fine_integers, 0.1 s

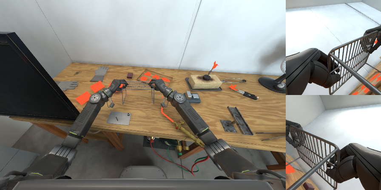R 606 -50 936, 62 62 -47, 33 33 88, 0, tips 15 30 103, 19 45 104, 3 41 103, -8 35 47, -19 35 43. L 604 113 936, 63 -62 -47, -33 33 -88, 1, tips 14 -30 103, 20 -45 105, 5 -42 102, -9 -35 47, -18 -35 43. Base. Head 0 49. Camera 132 0 1369, 66 0 -75, 0 -100 0
60638,-4992,93575,9144,22179,13313,0,1470,3044,10319,1931,4506,10448,331,4093,10265,-817,3533,4682,-1860,3503,4252,60394,11255,93615,-9171,22142,-13330,81,1384,-2991,10347,1994,-4493,10451,538,-4170,10233,-860,-3539,4686,-1823,-3470,4256,0,0,0,13,8485

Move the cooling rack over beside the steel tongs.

60654,-4979,98274,9106,22191,13324,0,1502,4966,9501,1769,3543,10044,443,3608,10094,-822,3553,4660,-1829,3504,4283,60337,11252,98224,-9135,22171,-13342,0,1162,-4919,9540,1757,-3501,10003,473,-3991,10159,-894,-3512,4714,-1765,-3393,4322,8,-9,-2,17,8488
